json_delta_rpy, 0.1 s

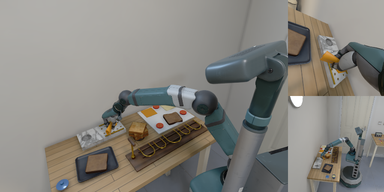R 472 512 103, 6 -3 -100, 57 82 0, 2, tips 15 38 125, 21 56 126, 5 55 125. Camera -306 504 731, 84 -20 -50, -26 -96 -4

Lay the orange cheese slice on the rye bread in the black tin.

{"arm": {"position": {"x": -17.7, "y": 15.6, "z": -2.4}, "rotation": {"roll": -0.1, "pitch": -0.1, "yaw": 2.2}, "grip": 0.00}}
